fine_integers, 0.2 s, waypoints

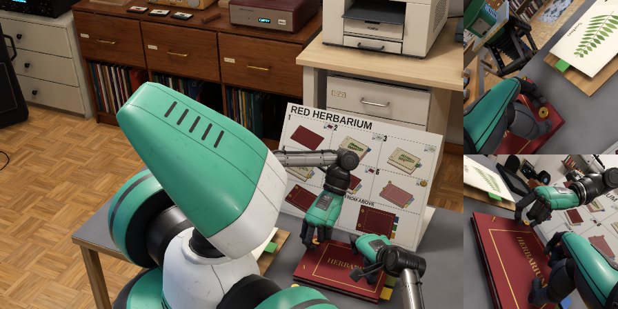R 503 100 27, 10 33 -94, 28 90 34, 30, tips 16 16 107, 16 78 108, 6 44 74, -10 40 66, -21 39 60. L 476 230 35, 0 0 -100, 97 26 0, 30, tips 15 -24 125, 24 -70 125, 7 -70 125, -10 -40 66, -21 -39 59. Base. Camera -330 -687 1131, 44 70 -56, 82 -57 -7
50311,10042,2660,4597,30093,5282,2983,1594,1586,10702,1590,7783,10757,619,4356,7396,-966,4040,6633,-2130,3904,5970,47556,23034,3544,19128,24886,17,3046,1540,-2431,12475,2418,-6953,12526,669,-6999,12542,-963,-4046,6581,-2136,-3890,5940,0,0,0

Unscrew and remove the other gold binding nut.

50271,9984,2110,4606,30104,5406,3071,1667,1406,10700,1577,7796,10760,617,4424,7460,-967,4042,6642,-2090,3900,5897,47632,23020,3443,19018,25001,46,2639,1540,-2831,12475,2418,-6655,12525,669,-6599,12542,-964,-4045,6587,-2095,-3898,5873,2,-6,-1
